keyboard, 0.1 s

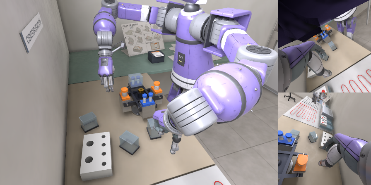R -135 448 713, 7 100 3, -3 3 -100, 45, tips 15 17 125, 24 77 126, 6 77 126, -10 40 66. L 85 406 348, 0 100 0, 24 -1 -97, 61, tips 15 -9 124, 24 -84 125, 6 -84 126, -10 -40 66. Base. Camera 657, 0 56 83, 100 0 0

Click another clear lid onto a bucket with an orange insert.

R> a10 f8 s6 e5 z32 thumb 0 -7 0 index 0 6 0 middle 0 6 0
